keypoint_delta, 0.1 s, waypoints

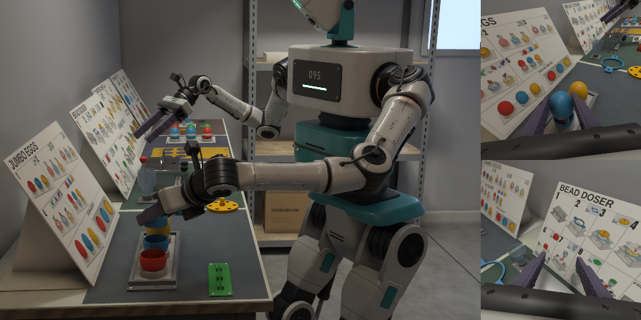R -301 362 1741, -66 57 -48, -59 0 81, 72. L -185 422 1172, -59 53 61, 72 0 69, 51. Base. Camera 1325, 0 24 97, 100 -1 0

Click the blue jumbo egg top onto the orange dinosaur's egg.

R499499500502500500501500499 L500518501494500496502499502 B500500500
